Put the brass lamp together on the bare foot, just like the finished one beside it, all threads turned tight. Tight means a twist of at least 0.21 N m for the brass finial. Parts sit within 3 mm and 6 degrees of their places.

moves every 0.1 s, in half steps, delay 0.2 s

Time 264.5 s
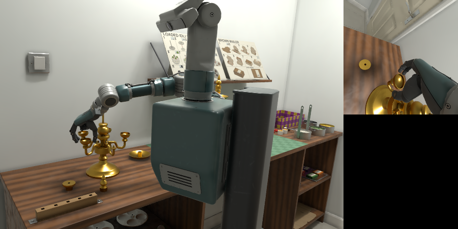C512 R418588527502596527400501504057t515511624i524583625m506583625r490541560l479539554e519528541

Rr500499503l500500502
Rr500500501
R502496496r500500501l500500502
R501482494
R499468493l501500501
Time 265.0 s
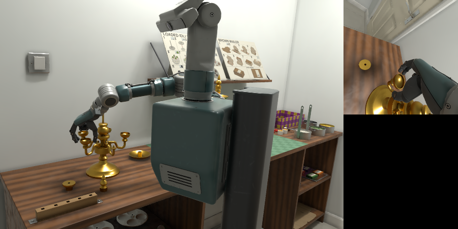C512 R418588527502596527400501504058t515510624i524583625m507583625r490540565l478539558e519528541

R504460489500506500500
R516458488500514500500e508476497
R548456493500522500500e531474501
R581456503500528500500
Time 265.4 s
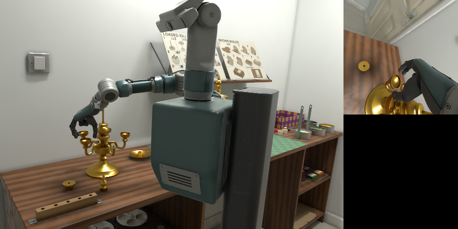C512 R419582526503596527400501507058t515510624i524583625m507583625r490540566l479539559e519526541

R599464519500532500500
R603474534500532500500
R598484547502532499500
R594492558500532497500
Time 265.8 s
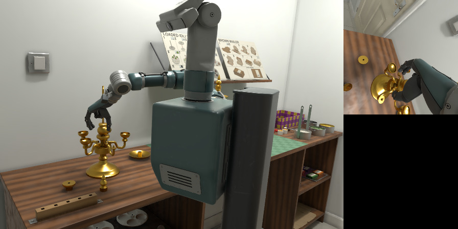C512 R436574528508596526404500527058t515510624i524583625m507583625r490540566l479539559e530522542

R589500568499532498500e583522499
R585504573500532500500
R580508577500530500500
R577512579502530499500
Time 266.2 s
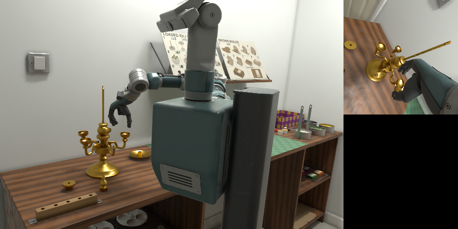C512 R455573541513597523413501549058t515510624i524583625m507583625r490540566l479539559e548526543

R573518583502530499500
R568520584500528500500
R567524585500526500500
R565524586502526499500
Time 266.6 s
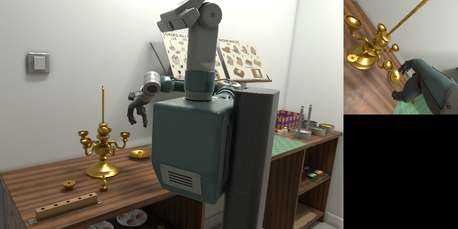C512 R472576558518597519425501566058t515510624i524583625m507583625r490540566l479539559e563534541

R562526589502526499500
R559530588500524500500
R556532588501524502500
R556534588503524500500
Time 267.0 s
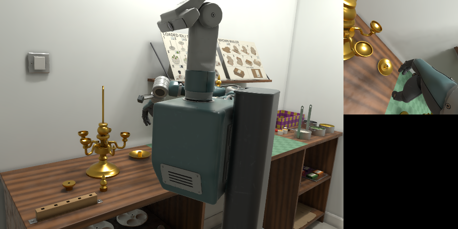C512 R485582577521597515439501579058t515510624i524583625m507583625r490540566l479539559e572539538

R555536589502522499500
R554538588500520500500
R551540587501520502500
R551542587501520502500
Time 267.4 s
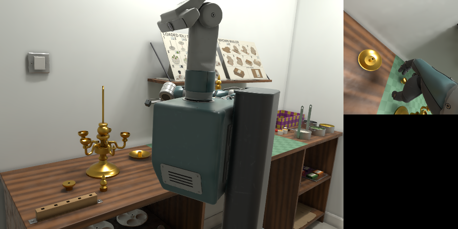C512 R497590596524596511453501588058t515510624i524583625m507583625r490540566l479539559e575542537

R548546587503520500500
R548548587503518500500
R545550587501516502500
R544552585501516502500
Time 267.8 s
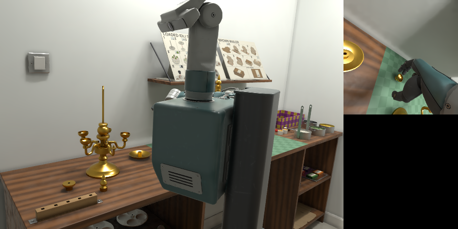C512 R508599615525597508466501594058t515510624i524583625m507583625r490540566l479539559e572542538

R539554579503516500500
R533554571502514499500
R521542552503512500500
R511530530503508500500
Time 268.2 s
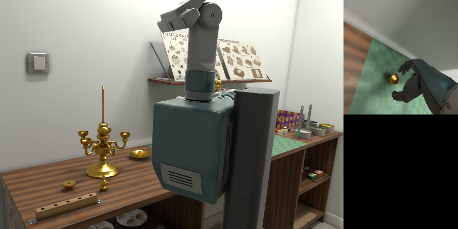C512 R518611633525597505478501597058t515510624i524583625m507583625r490540566l479539559e562543542

R503516510501506502500e462498507
R500508500
hold
hold
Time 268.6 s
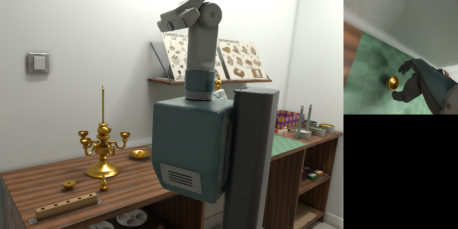C512 R520617640525597504483501599058t515510624i524583625m507583625r490540566l479539559e552544544

hold
R499498496
hold
R501504494
R505514491
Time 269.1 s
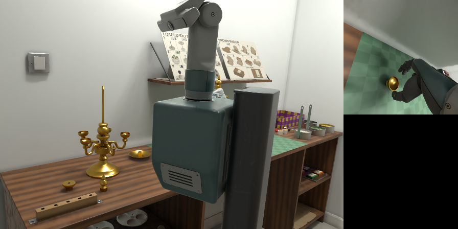C512 R520617640525597504483500599058t515510624i524583625m507583625r490540566l479539559e551544544

R505524491t500501500i500499500
R504526492t500507500i499496500m500497500r500500499
R499522493502500499500t500503500i500497500m500498500r500500499
R501514494t500505500i500497500m500498500
